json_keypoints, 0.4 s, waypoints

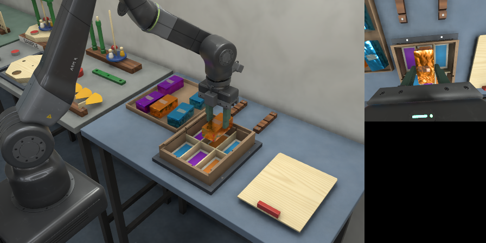R 522 -249 96, 0 0 -100, -2 -100 0, 48. Base. Camera -235 -764 768, 61 53 -59, 63 -77 -4
{"arm": {"points": [521.8, -248.6, 215.7, 523.1, -214.3, 95.8, 521.6, -282.8, 95.7]}, "base": [0.0, 0.0, 0.000]}

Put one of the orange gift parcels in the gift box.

{"arm": {"points": [525.0, -248.9, 189.9, 526.2, -215.6, 70.0, 524.7, -282.0, 69.9]}, "base": [0.1, -0.1, 0.000]}
